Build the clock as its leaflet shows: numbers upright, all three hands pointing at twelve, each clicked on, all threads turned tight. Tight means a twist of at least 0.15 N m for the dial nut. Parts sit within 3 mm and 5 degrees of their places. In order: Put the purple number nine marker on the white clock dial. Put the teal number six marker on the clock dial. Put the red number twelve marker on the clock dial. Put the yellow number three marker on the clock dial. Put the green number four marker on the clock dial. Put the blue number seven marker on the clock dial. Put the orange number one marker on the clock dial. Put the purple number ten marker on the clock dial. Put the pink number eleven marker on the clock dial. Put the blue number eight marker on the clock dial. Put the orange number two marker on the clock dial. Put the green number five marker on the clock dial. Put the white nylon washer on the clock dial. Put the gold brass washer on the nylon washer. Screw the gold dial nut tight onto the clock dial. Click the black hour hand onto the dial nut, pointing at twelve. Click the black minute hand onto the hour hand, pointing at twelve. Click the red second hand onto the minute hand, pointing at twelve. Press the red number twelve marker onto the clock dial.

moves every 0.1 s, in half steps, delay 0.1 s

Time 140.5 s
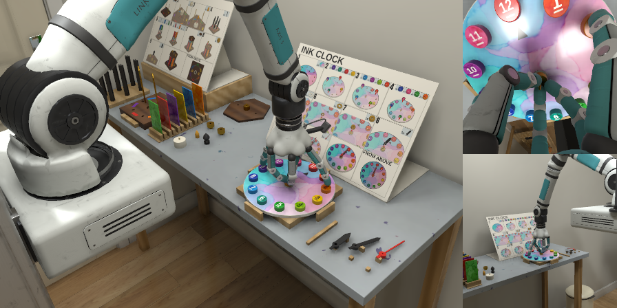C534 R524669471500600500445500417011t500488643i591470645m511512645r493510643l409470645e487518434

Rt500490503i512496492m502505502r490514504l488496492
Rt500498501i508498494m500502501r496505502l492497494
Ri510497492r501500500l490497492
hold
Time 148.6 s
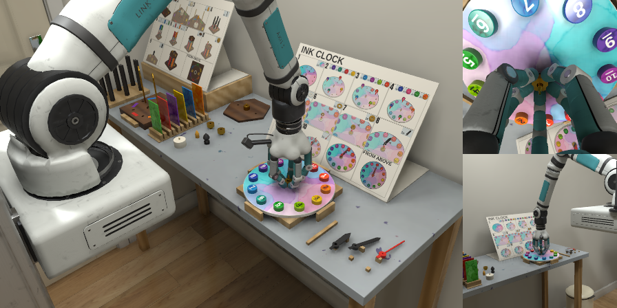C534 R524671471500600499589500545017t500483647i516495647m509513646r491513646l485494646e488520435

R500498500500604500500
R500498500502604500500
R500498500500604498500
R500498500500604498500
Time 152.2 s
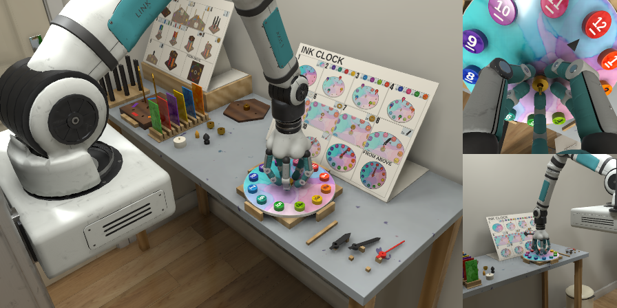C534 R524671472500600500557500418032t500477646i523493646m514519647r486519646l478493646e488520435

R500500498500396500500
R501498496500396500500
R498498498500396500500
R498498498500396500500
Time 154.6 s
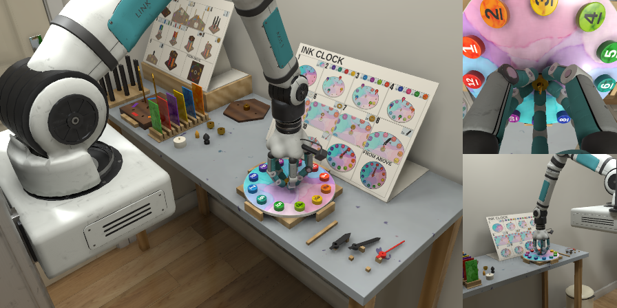C534 R524671471500600500402500521019t500482647i518495648m510515648r490514648l483495647e488520435

Rt500508497i489503495m494491495r505493495l509502495
Rt500510495i486504493m492488493r506491493l511503493
R500498498502524500500t500509496i487504494m492489494
R500498498502564500500r507491494l511502494
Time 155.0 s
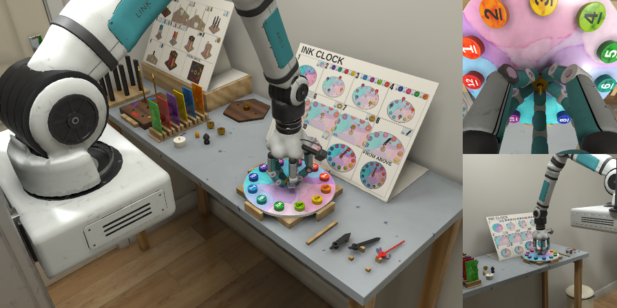C534 R524671471500600500404500528017t500484647i517495647m510513647r491513646l484496646e488520435

R500498498500594500500i488503494r506492495
R500498498500604500500i487503493m492489493r507491494l512501494
R498498498500604500500t500510495i486504493m491488492r508490493l514502493
R498498498500604500500t500511494i484504492m490487491r509489493l515502492
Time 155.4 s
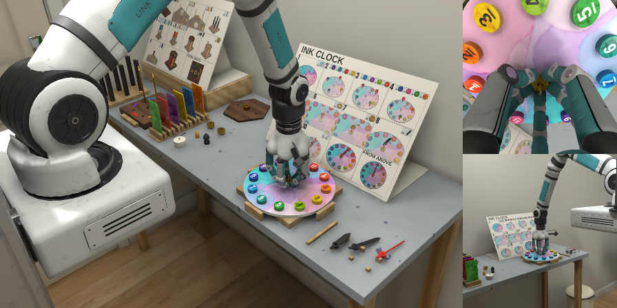C534 R524671471500600500447500585017t500483647i517495647m510513647r491513646l484496646e488520435

R498498498500604500500t500512494i484504491m489487491r509489492l516502491
R500498498500604500500
R500498498500604500500
R498498498500604500500
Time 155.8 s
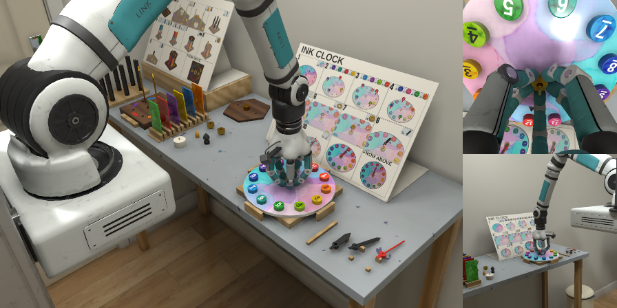C534 R524671471500600500522500598016t500483647i516495647m509513647r491512646l484495647e488520435

R498498498500604500500
R498498498500606498500
R498498498500606498500
R498498498502604500500
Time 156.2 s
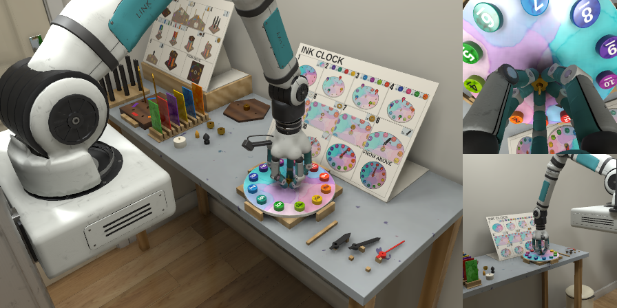C534 R524671471501600499585500553016t500484647i516495647m509513647r490512646l484495647e488520435

R500498498502604500500
R500498500500604500500
R500498500500604500500
R500498500500604500500
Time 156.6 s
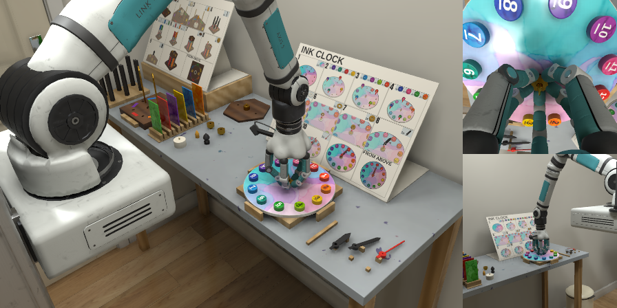C534 R524671471500600500598500478016t500484647i516495647m509513647r490513646l484495647e488520435

R500498500500604498500i485502492r511489492l517502491
R500498500500604498500
R500498500500604500500
R500498500500606500500
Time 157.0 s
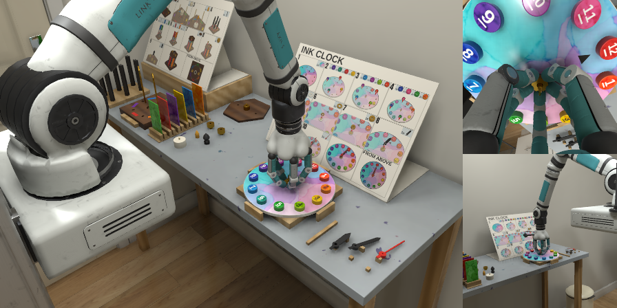C534 R524671471500600499554500416016t500484647i516495647m509513647r490513647l484495647e488520435

R500498500500606498500
R500498500500604498500
R500500500500604500500
R500500500500604500500
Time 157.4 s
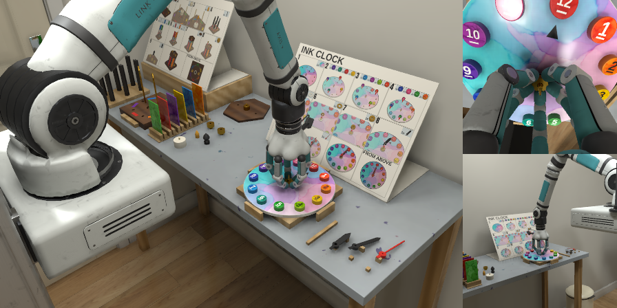C534 R524671471500600499479499402016t500484647i516495647m510513647r491513647l484496647e488520435

R500500498500582500500
R500500498500540500500r510488491l517500491
hold
hold
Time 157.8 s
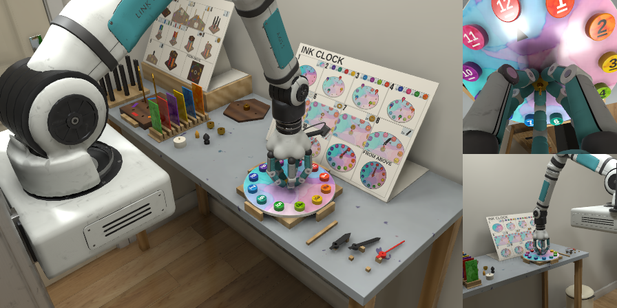C534 R524671471500600499445499417016t500484647i516495647m510513647r491513646l485495647e488520435

R500498498500500500500
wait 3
Rm488488490
hold
hold
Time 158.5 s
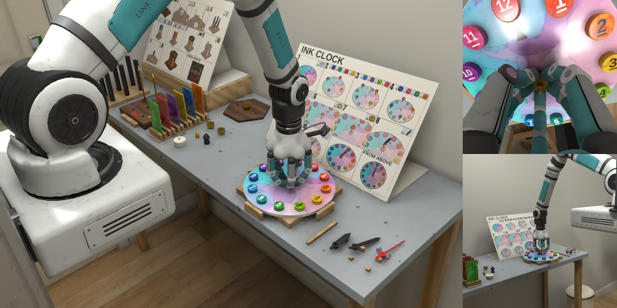C534 R524671471500600499445499417016t500484647i516495647m509513647r491513646l485495647e488520435

hold
Rt500511494m489487491r510489492l516501491
Rt500505497i493501497m495494496r505495496l508500496
Rt500499500i500500501m500500501r501500500l500500501
Ri501500500m500501500r500501500l499500500
R500498498502500500500m500501500
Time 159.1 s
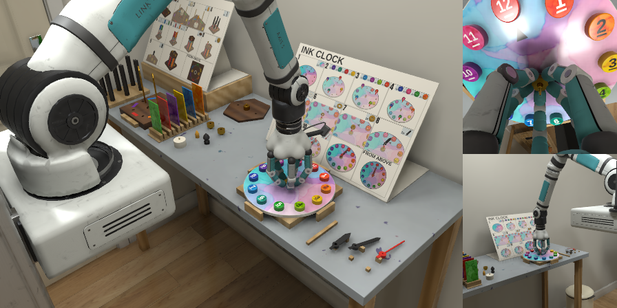C534 R524671471500600499445499417019t500482647i517495648m510515648r490514647l483495648e488520435

R500500498t500499500i501499499m500501499r500500499l500499499
Ri501499499m501501499r499501499l499499499
Rt500494499i505498499m504504499r497504499l495497499
Rt500493499m505505499r496505499l494497499
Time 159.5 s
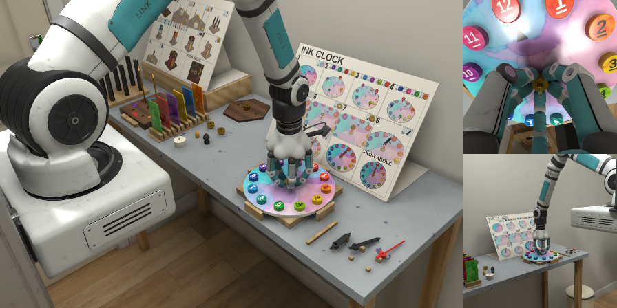C534 R524671471500600500445500417023t500481647i519494646m511516647r489516646l482494646e488520435

Rm504504500r497504500l495498500
Rt500498500m501502500l498499500
Ri500500501r500500501l500500501
hold
R498496498500472500500m500499500
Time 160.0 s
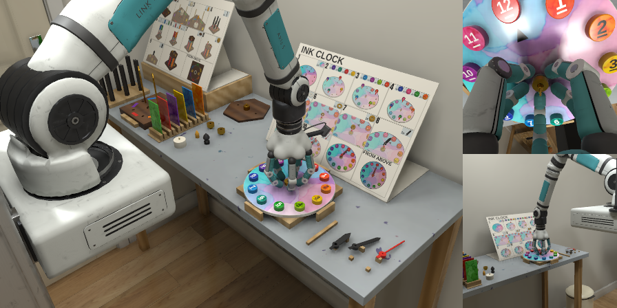C534 R524671471500600500445500417032t500476646i523493647m514520646r486519647l477492646e488520435

R498496498500430500500
R500498498500404500500
R500498498500398500500
R498498498500396500500
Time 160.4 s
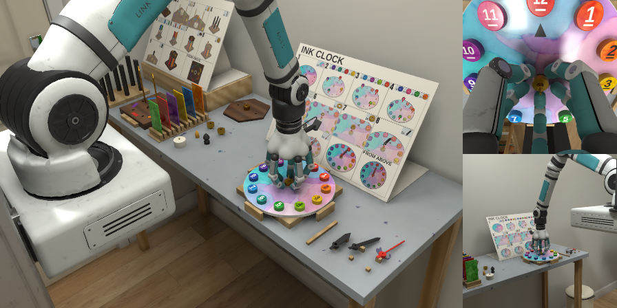C534 R524671472500600500495500400032t500476646i522493647m514519646r486519647l478493647e488520435

R498498498500396500500
R500498498502396500500
R500498498502396500500
R501498496500396500500
